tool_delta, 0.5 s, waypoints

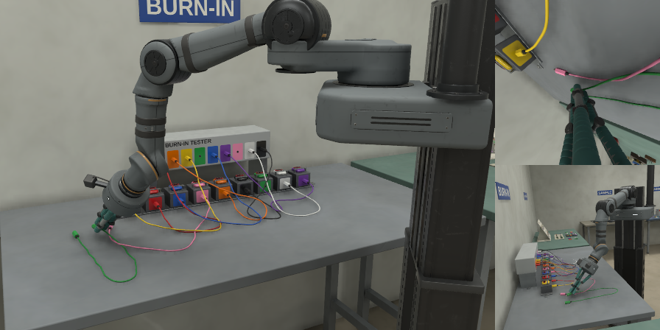R -386 490 1184, -56 69 46, 53 72 -44, 9. Base. Camera 526, 0 26 96, 100 0 0

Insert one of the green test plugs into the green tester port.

R648468397500511511491
